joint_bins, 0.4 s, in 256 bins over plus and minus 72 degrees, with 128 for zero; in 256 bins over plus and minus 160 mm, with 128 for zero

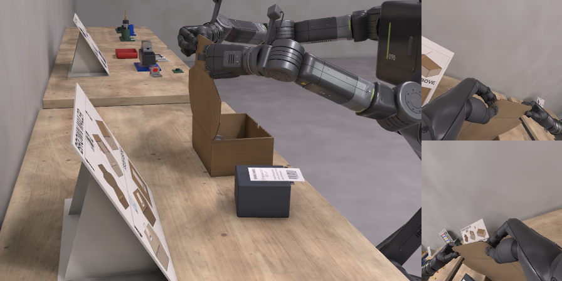R joints 80 31 -70 66 127 -24 28, 680 -36 301, 2 98 -21, 100 -1 8, 0, tips 15 39 125, 23 51 126, 5 52 124, -10 40 59, -21 40 53. L joints 64 26 -21 59 97 -57 24, 681 162 299, 1 -98 -21, -100 0 -8, 0, tips 16 -40 124, 24 -53 125, 7 -53 125, -10 -40 60, -21 -40 55. Torso joints 303. Base. Camera 979 1391 495, -22 -93 -31, -97 23 1

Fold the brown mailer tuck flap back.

106 126 155 137 127 132 90 0 128 128 128 128 127 127 128 128 129 128 129 127 128 128 127 115 125 140 137 136 133 97 0 128 128 128 128 128 128 128 128 128 128 128 127 128 127 126 128 128 128 128
